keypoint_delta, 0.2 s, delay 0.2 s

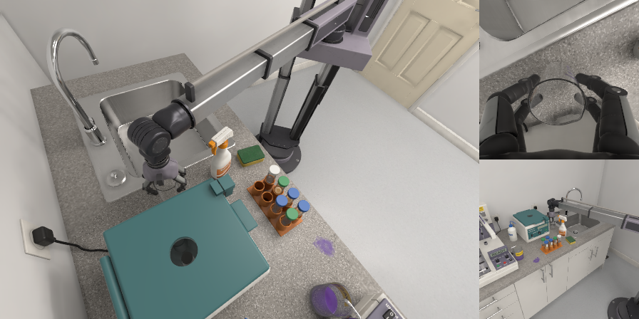R -160 651 316, 0 100 0, 98 0 19, 55, tips 19 -37 146, 18 33 146, -18 34 146, -18 -37 146. Camera 1622, 9 83 55, 99 -11 0

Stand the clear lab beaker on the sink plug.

R500483500515501502485501497t500509498i500485496m500485497r500520496
